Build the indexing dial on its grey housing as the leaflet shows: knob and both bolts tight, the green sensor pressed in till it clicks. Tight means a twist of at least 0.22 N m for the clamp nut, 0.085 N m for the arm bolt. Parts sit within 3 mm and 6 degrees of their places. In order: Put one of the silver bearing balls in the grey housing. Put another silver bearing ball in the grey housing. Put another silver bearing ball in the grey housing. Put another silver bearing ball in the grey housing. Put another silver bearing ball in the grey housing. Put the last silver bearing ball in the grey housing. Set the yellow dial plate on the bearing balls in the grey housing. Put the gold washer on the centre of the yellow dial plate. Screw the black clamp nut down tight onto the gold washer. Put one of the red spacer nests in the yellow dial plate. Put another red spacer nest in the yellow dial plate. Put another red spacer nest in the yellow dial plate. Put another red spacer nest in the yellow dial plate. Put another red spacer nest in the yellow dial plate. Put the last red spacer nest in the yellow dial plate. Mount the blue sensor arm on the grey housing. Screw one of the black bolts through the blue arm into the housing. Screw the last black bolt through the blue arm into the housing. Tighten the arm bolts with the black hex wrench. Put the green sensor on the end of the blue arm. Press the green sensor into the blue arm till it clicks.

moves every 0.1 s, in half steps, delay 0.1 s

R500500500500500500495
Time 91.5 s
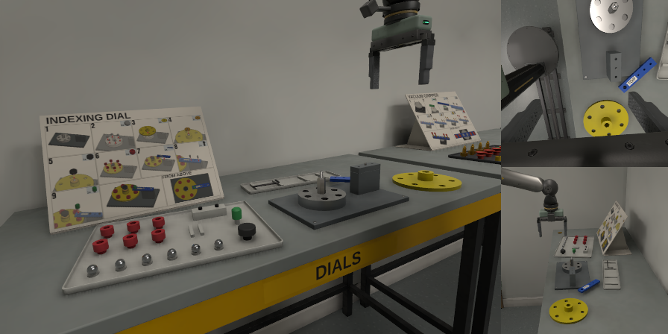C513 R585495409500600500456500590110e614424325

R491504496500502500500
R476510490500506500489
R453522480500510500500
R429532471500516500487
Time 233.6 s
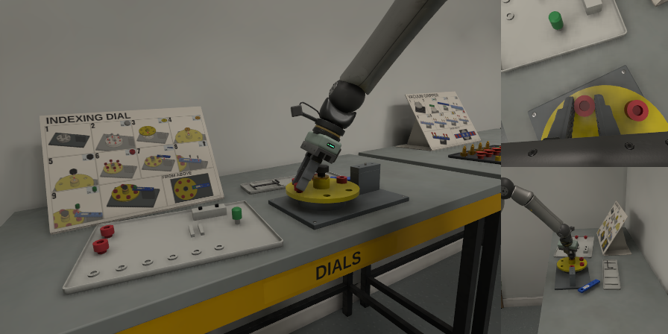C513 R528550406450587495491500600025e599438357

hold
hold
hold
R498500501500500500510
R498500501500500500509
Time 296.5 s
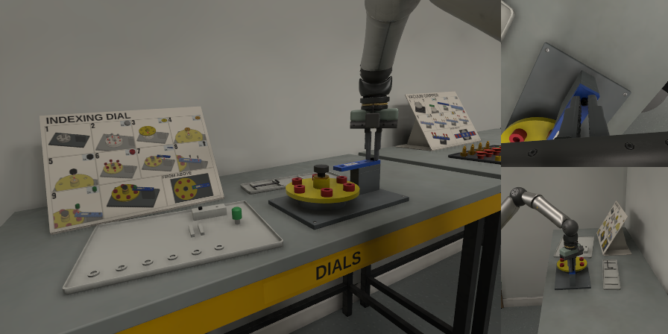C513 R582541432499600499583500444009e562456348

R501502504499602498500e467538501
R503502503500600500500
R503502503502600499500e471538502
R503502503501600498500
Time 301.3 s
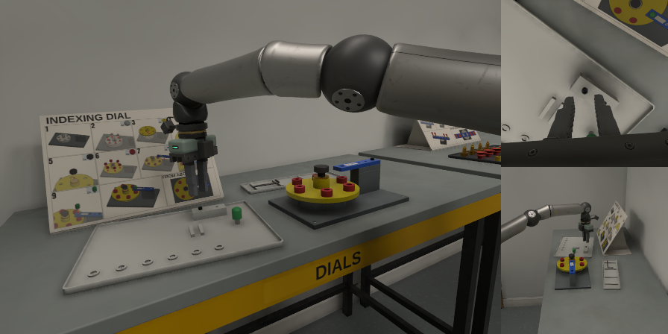C513 R469549404499600500552500586025e539492347

R500538500
R500546500501500498500
R501542502
R501526502500500500500
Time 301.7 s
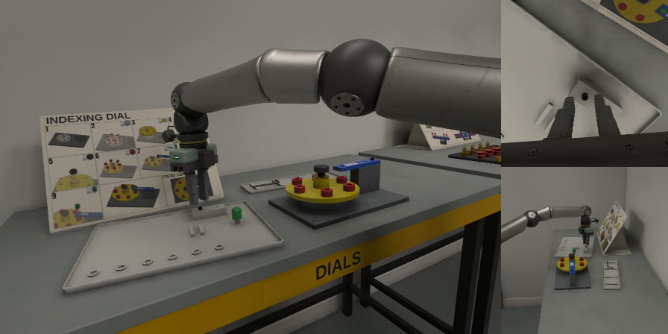C513 R469557404500600500552499586025e538495346

hold
R500500500
R500500500500500500475
hold
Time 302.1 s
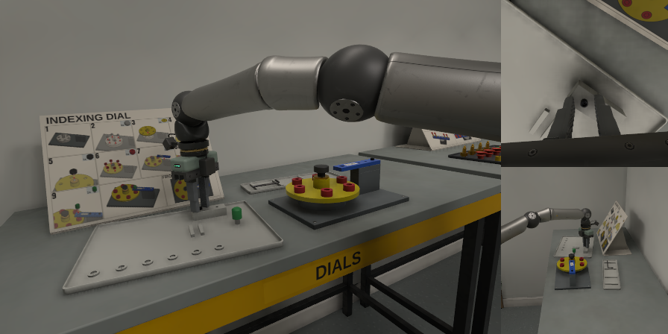C513 R469559405500600500552500586025e538495346

hold
R500500500
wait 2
R500492500
R500482500
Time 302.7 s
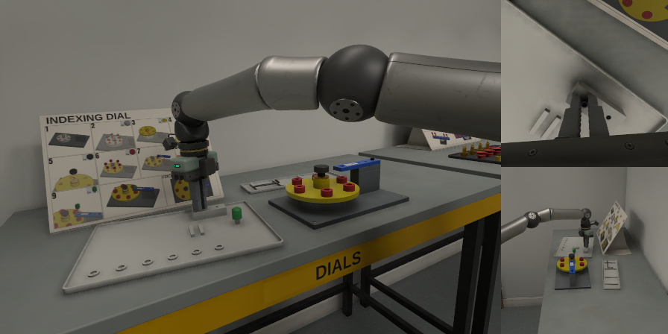C513 R469559405500600500552500586009e538495346

R500474500
R502466501
R516454504500492500500
R533444507500480500500
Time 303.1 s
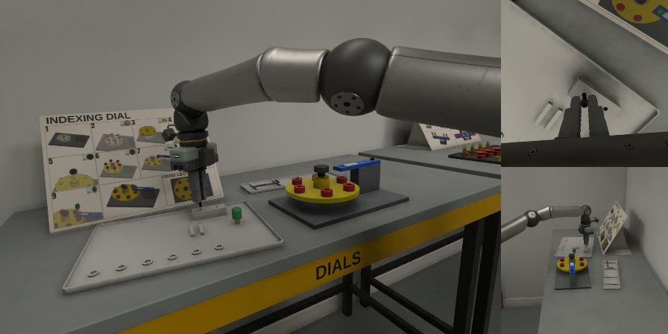C513 R471551405500600500550500587009e539491346

R559436510500466500500
R582430516500454500500e522412460
R595430518499448498500
R599438519499444498500
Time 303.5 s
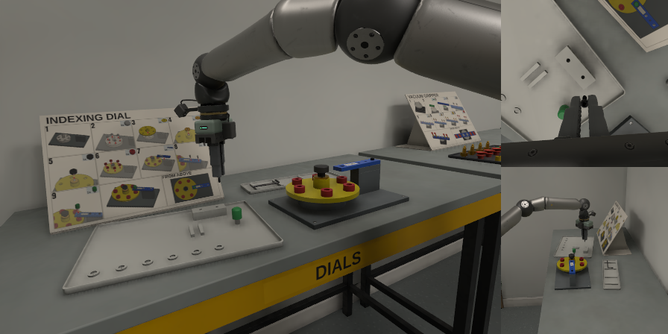C513 R487536408499600500520500598009e545472339

R604448522499440498500
R609456522502440499500
R613468523502438499500
R615478523499434498500e555440496
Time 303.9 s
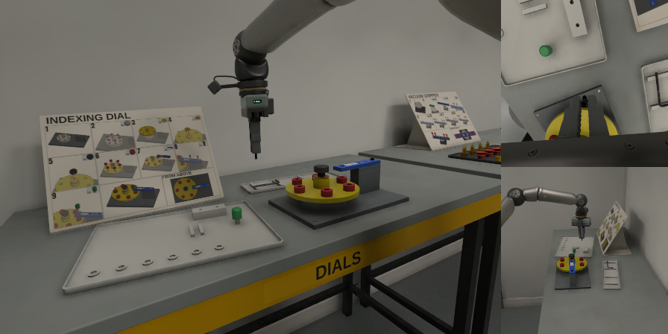C513 R507527413499600500480499598009e553459336

R616492525499434498500e555450503
R616502525499434498500e557454508
R617510524500434500500e558458512
R617516522500434500500
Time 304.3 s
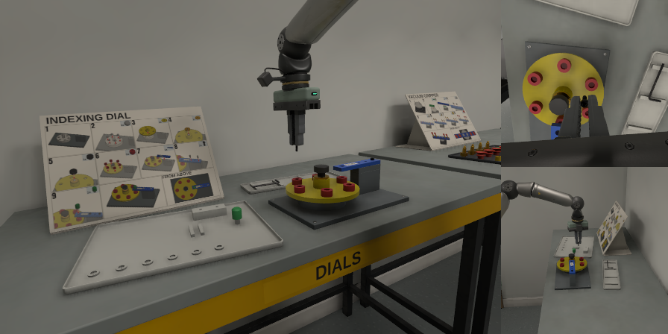C513 R536526419499600500430500572009e569444338

R615522523500434500500
R611524524499436498500
R604526522499440498500
R590524517500448500500
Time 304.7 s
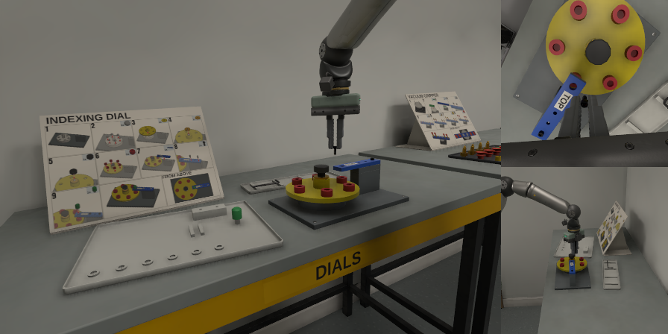C513 R558531424500600499407500536009e578440342

R568518513502462501500
R545514510502474499500
R522508504500486500500
hold
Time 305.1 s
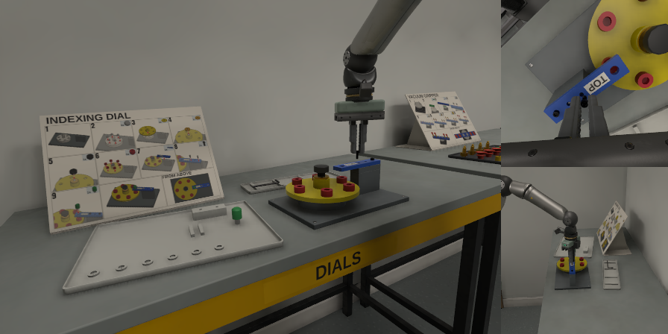C513 R571535427500600500401500510009e586438346

hold
hold
R500506500
R500514500499500498500e504502507
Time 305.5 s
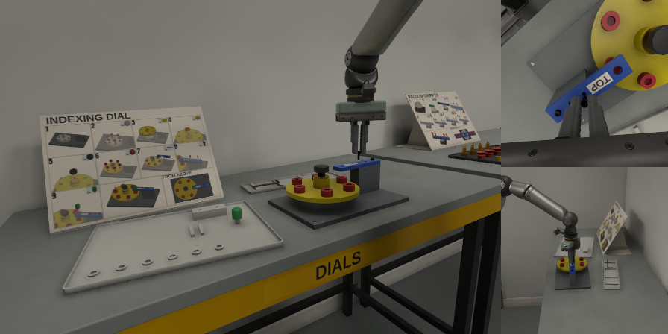C513 R571535427499600500401499510009e586438346

R500518500e509502510
R500516500e509502508
R500516500e502502506
R500516500
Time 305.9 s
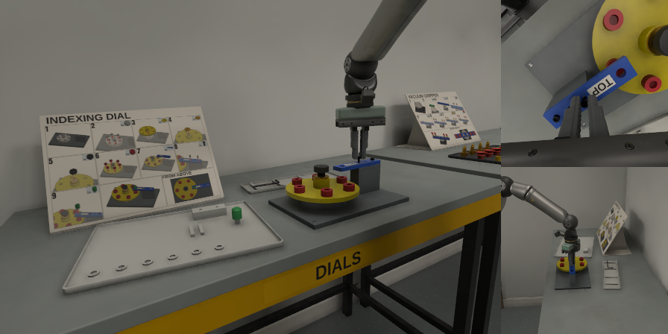C513 R571539427500600500401500510009e587438348

R498510501
hold
hold
R498504501501544502500
R498504501501590502500
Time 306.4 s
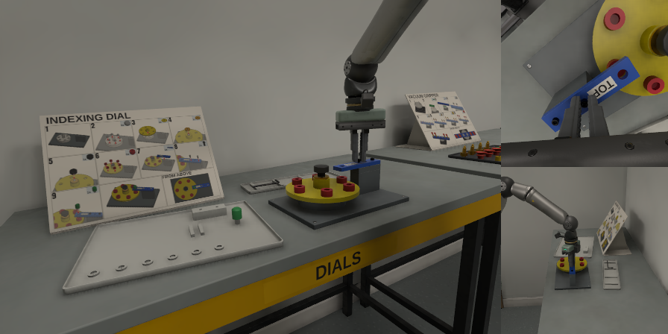C513 R571540427500600500401500514009e586439349

R498504501500606500500
R498504501499608498500e464514490
R498504501499608498500
R498504501500608500500
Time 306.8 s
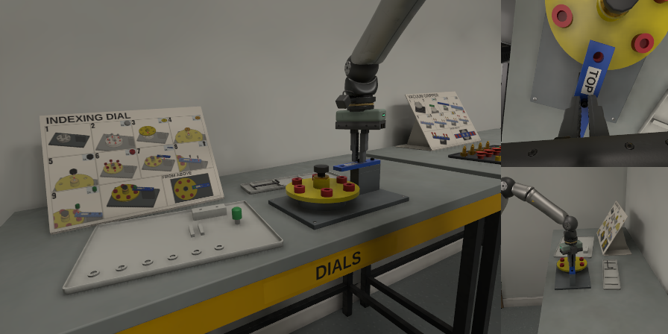C513 R571540427500600500433500574009e582440347

R498504501500606500500e461518488
R498504501500606500500
R498504501500608500500
R500504500500608500500
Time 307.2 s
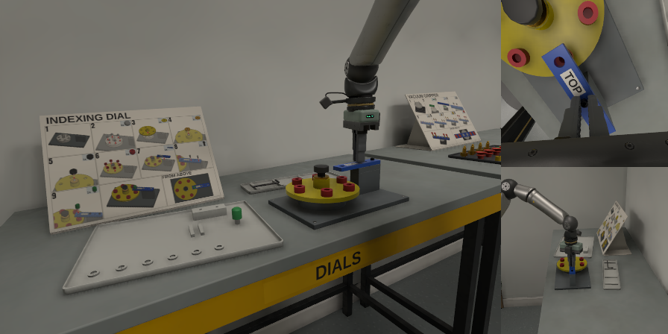C513 R571540427500600500507500600009e574444345

R500504500499608498500e455528490
R500504500500608500500
R498504501500608500500
R498504501500608500500e457536494
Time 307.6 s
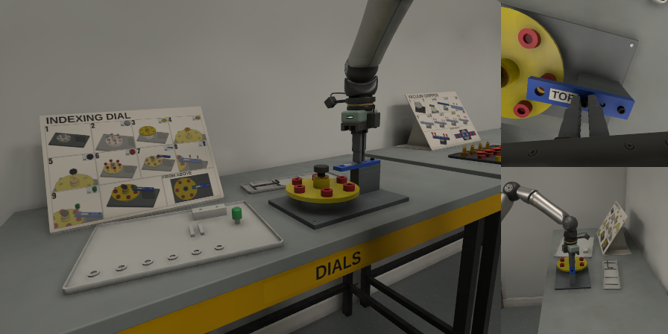C513 R571540427500600500583500555009e564450342

R498504501500608500500
R500504500500606500500
R500504500500606500500e462540497
R498504501500608500500
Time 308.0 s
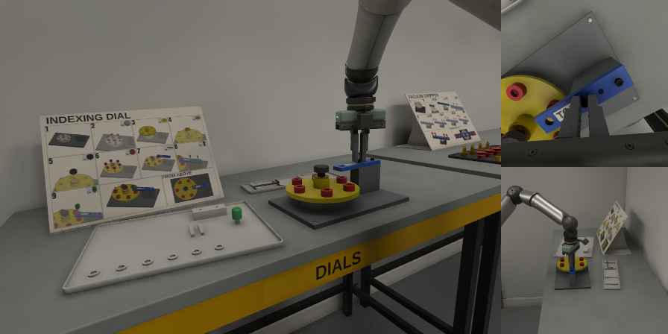C513 R571540427500600500599500488009e558456341

R498504501500608500500
R498504501500608500500e466542499
R498504501500608500500
R498504501500608500500e471542500
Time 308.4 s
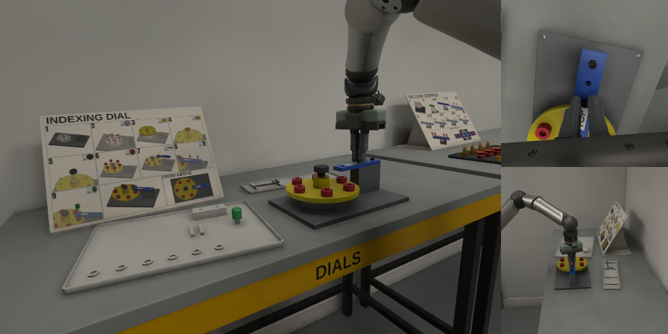C513 R571540427500600500559500420009e551464340

R498504501500608500500
R498504501500608500500e475542501
R498504501500608500500
R498504501500600500500e482538503
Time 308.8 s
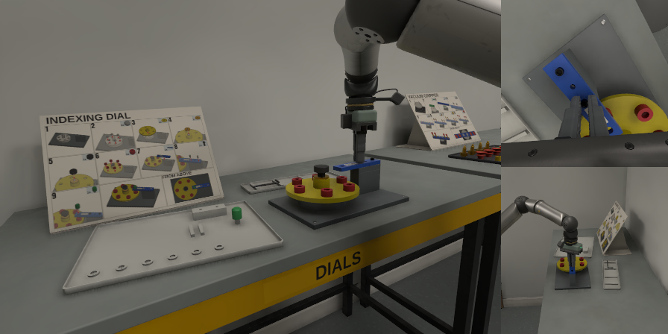C513 R571540427500600500482500402009e545472341

R498504501500562500500
R498504501500522500500
hold
hold
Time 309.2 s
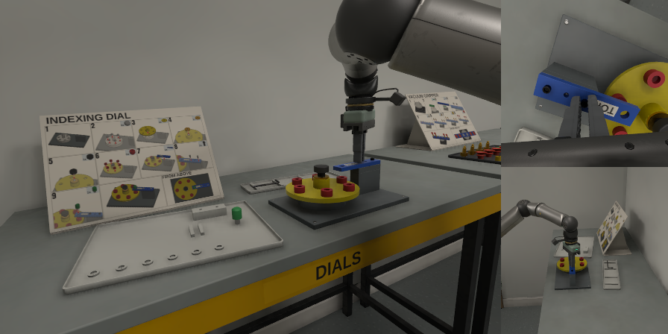C513 R571540427500600500439500421009e543477341

R498504501500500500510
hold
hold
hold
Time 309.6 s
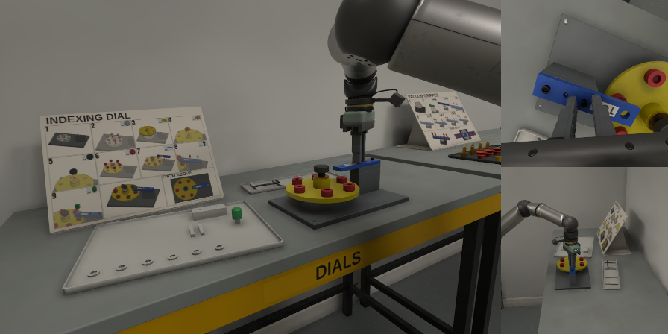C513 R571541427500600500439500421019e543478341

R500500500500492500500
R500500500500456500500
R500500500500416500500e512474497
R502500499500400500500
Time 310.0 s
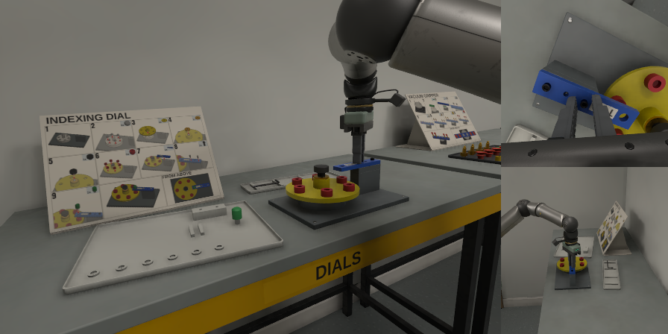C513 R571541427500600500451500413019e544476341

R500500500500396500500
R500498500500396500500e522464498
R500498500500396500500
R500500500500396500500e523466500
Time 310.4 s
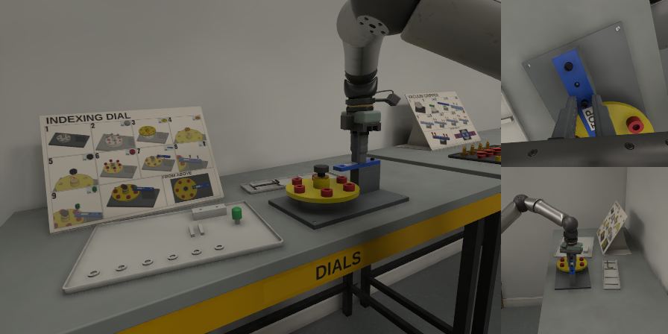C513 R571541427500600500536500407019e549466341

R500500500500396500500
R500500500500396500500
R500498500500396500500e530466502
R500498500500396500500
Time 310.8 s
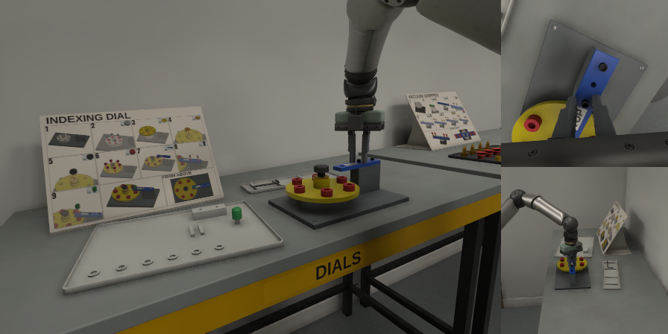C513 R571541427500600500592500460019e556458341

R500500500500396500500
R502500499500394500500e535468504
R500500500500396500500
R498500501500396500500
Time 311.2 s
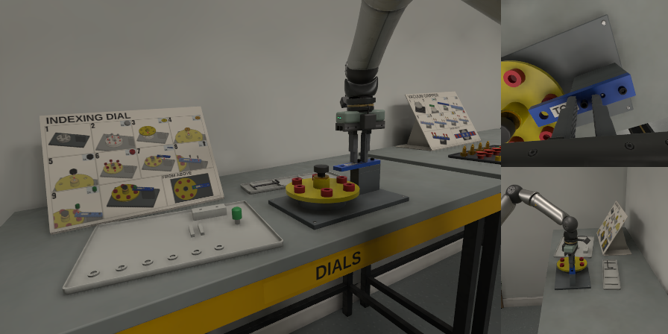C513 R571541427500600500592500539019e564451342

R500498500500396500500e535474506
R500498500500396500500
R500500500500396500500
R502500499500396500500e534480509
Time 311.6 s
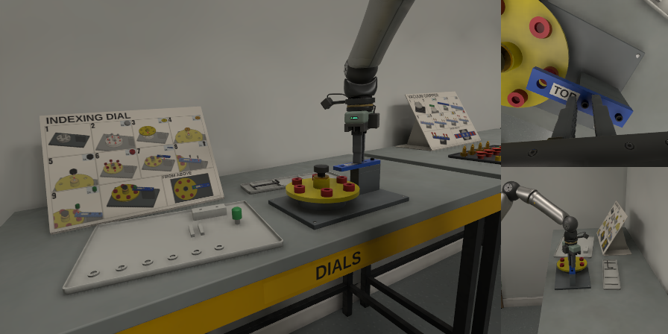C513 R571541427500600500537500593019e572445344

R500500500500396500500
R498500501500396500500
R500498500500396500500
R499498498500396500500e529486506
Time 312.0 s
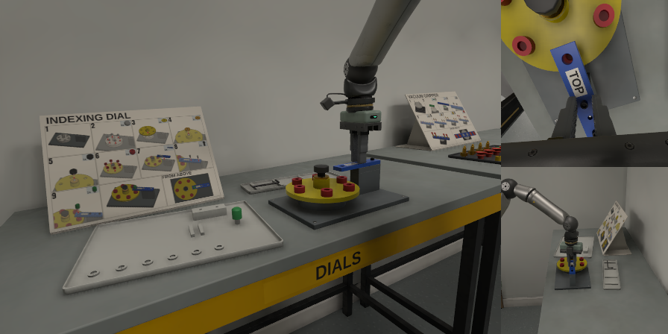C513 R571541427500600500469500595019e578442346

R500500500500396500500
R500502500501396502500
R500500500501404502500
R500498500500440500500
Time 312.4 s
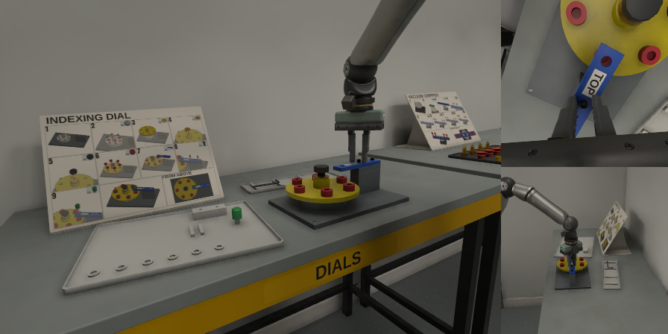C513 R571541427500600500407500536019e586439349

hold
hold
R500500500500500500500
hold
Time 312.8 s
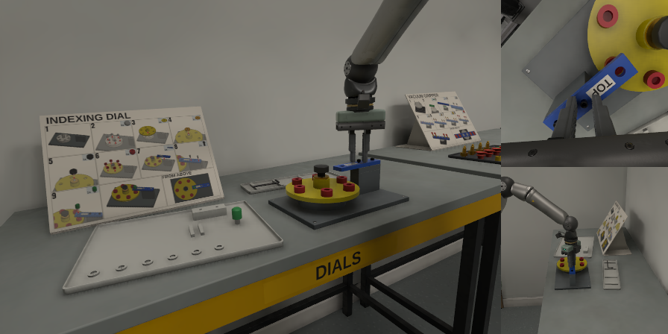C513 R571540427500600500402500519019e587439349

R500500500500500500481
hold
hold
hold
R498500501500508500500
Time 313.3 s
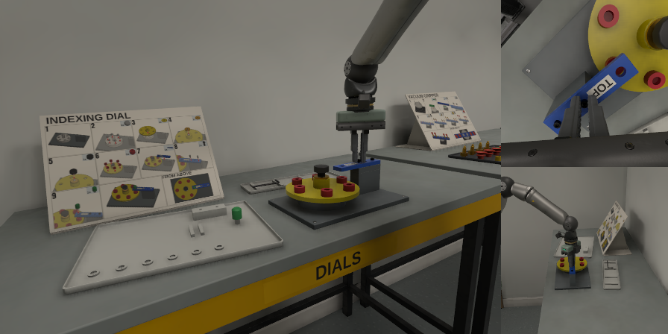C513 R571541427500600500402500518009e587439349

R498500501500544500500e482506495
R498500501500584500500
R498500501500600500500
R498500501500604500500
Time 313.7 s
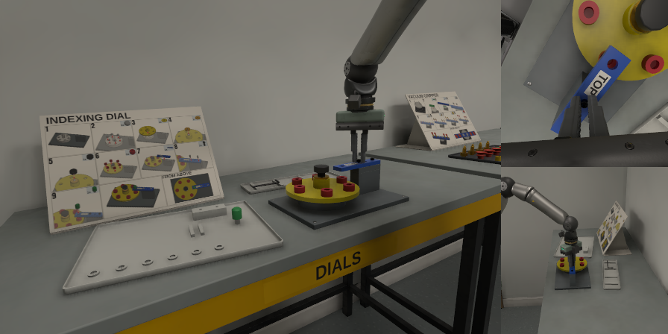C513 R571541427500600500413500549009e584440348

R500500500500604500500e466514489
R500500500500604500500
R500500500500604500500
R500500500500604500500
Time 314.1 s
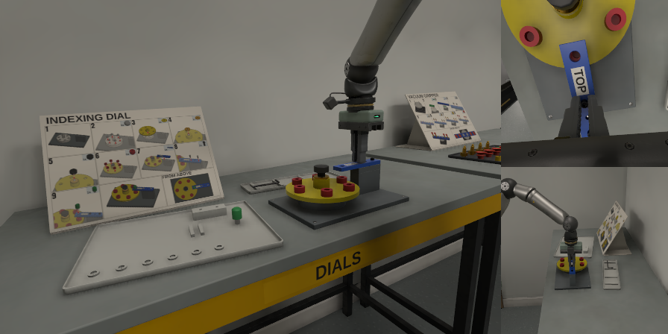C513 R571541427500600500484500599009e575443345

R500500500500604500500e459522489
R500500500500604500500
R500500500499602498500
R500502500499604498500
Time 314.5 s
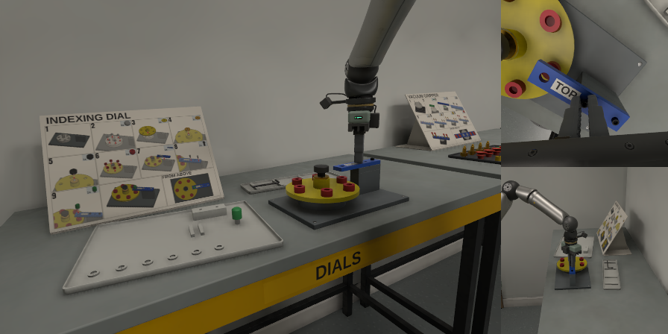C513 R571541427500600500550500586009e569447343

R500502500500604500500e460530491
R500502500500604500500
R500502500500604500500
R500502500500602500500e465536494
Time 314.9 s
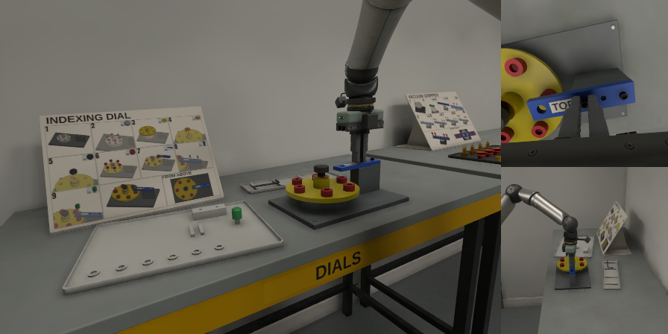C513 R571541427500600500599500515009e559454341

R500502500500602500500
R498502501500604500500
R498502501500604500500e466538499
R498502501500604500500
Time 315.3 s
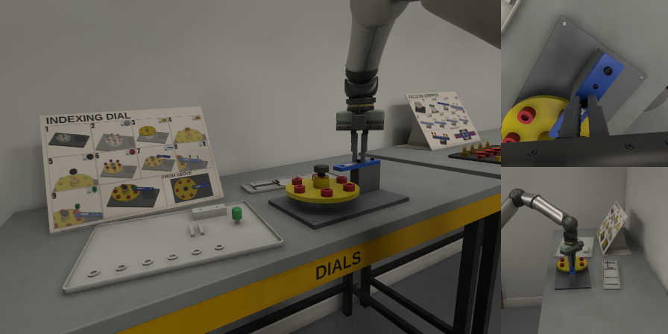C513 R571541427500600500580500440009e552463341

R498502501500604500500
R498502501500604500500e473540502
R498502501500604500500
R498502501500602500500e478540502
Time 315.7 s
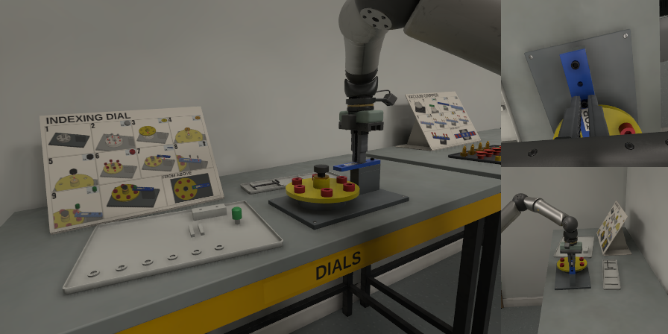C513 R571541427500600500523500403009e548469341

R498502501500604500500
R498502501500596500500e482534503
R498502501500560500500
hold
